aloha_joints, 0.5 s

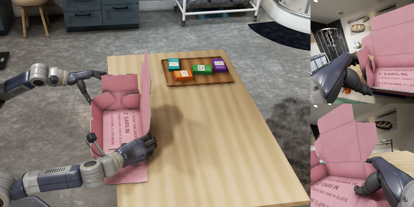R joints 25 21 -19 79 77 -47 -20, 609 -109 890, 30 81 -50, 90 -6 44, 63, tips 16 10 123, 21 87 125, 3 88 125, -12 90 122, -27 79 111. L joints -14 -6 -4 127 -27 -51 51, 485 133 940, 63 -24 -74, -75 -42 -51, 94, tips 15 8 124, 21 -101 126, 4 -101 125, -12 -102 122, -28 -101 104. Torso joints 533. Base. Camera 524 -1054 1783, 12 79 -61, 99 -14 1
[-0.244, -0.105, -0.072, 2.212, -0.474, -0.895, 0.894, 0.98, 0.015, 0.008, 0.124, 0.021, -0.101, 0.126, 0.004, -0.101, 0.125, -0.012, -0.102, 0.122, -0.028, -0.101, 0.104, 0.428, 0.363, -0.334, 1.387, 1.335, -0.813, -0.353, 0.65, 0.016, 0.010, 0.123, 0.021, 0.087, 0.125, 0.003, 0.088, 0.125, -0.012, 0.090, 0.122, -0.027, 0.079, 0.111, 0.533, 0.000, 0.000, 0.000]

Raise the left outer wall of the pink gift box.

[-0.276, 0.045, -0.117, 2.131, -0.609, -1.009, 0.905, 0.96, 0.015, 0.007, 0.124, 0.022, -0.100, 0.126, 0.004, -0.102, 0.125, -0.012, -0.101, 0.122, -0.028, -0.100, 0.104, 0.420, 0.357, -0.335, 1.362, 1.349, -0.804, -0.389, 0.69, 0.003, 0.005, 0.122, 0.021, 0.084, 0.126, 0.003, 0.089, 0.125, -0.012, 0.089, 0.122, -0.027, 0.079, 0.111, 0.532, 0.000, 0.000, 0.000]
